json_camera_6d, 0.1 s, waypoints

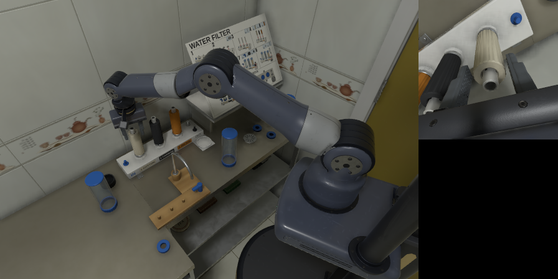R -277 -21 988, -1 64 77, -91 32 -27, 49. Base. Camera 1614, -3 -71 -71
{"arm": {"position": [-0.277, -0.021, 0.988], "rotation": [0.417, 0.704, -0.574, -0.909, 0.316, -0.273], "gripper": 0.049}, "base": [0.000, 0.000, 0.000]}

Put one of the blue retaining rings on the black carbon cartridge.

{"arm": {"position": [-0.271, -0.033, 0.946], "rotation": [0.409, 0.711, -0.571, -0.912, 0.311, -0.267], "gripper": 0.049}, "base": [0.000, 0.000, 0.000]}
